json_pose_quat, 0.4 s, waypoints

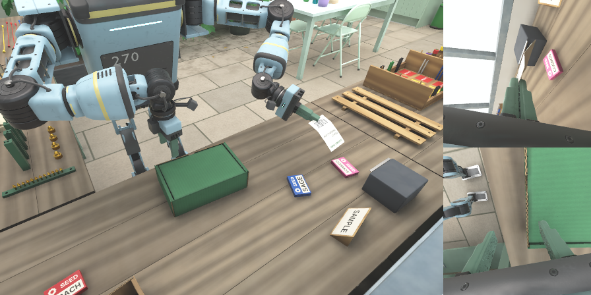R 448 -60 116, -4 -1 -100, 100 8 -4, 64. L 622 379 156, 89 37 -26, -27 -4 -96, 0. Base. Camera 1039 -241 634, -64 40 -66, 54 84 0
{"right": {"position": [0.448, -0.060, 0.116], "rotation": [0.013, -0.679, -0.734, 0.018], "gripper": 0.064}, "left": {"position": [0.622, 0.379, 0.156], "rotation": [0.515, -0.647, 0.462, -0.320], "gripper": 0.000}, "base": [0.000, 0.000, 0.000]}

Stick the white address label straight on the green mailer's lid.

{"right": {"position": [0.448, -0.059, 0.116]}, "left": {"position": [0.577, 0.244, 0.154], "rotation": [0.503, -0.625, 0.490, -0.343]}}
